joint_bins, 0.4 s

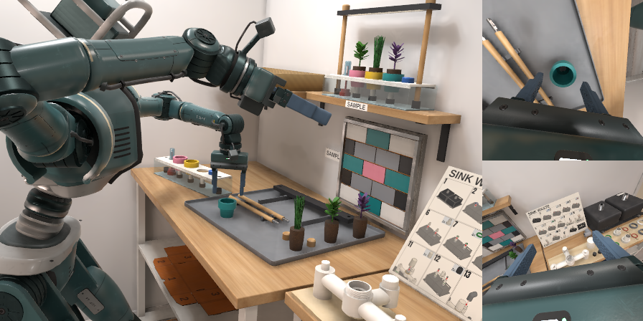R joints 2 112 25 128 -107 49 -123, 480 -304 423, 91 7 -40, 8 -100 0, 110. L joints 77 70 -84 117 -96 87 127, 391 310 89, 0 0 -100, -99 17 0, 73. Torso joints 356. Base. Camera 300 -1046 517, 9 97 -24, 100 -8 5

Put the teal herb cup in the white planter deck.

128 128 128 128 128 128 128 255 127 127 128 128 127 127 129 169 128 128 128 128
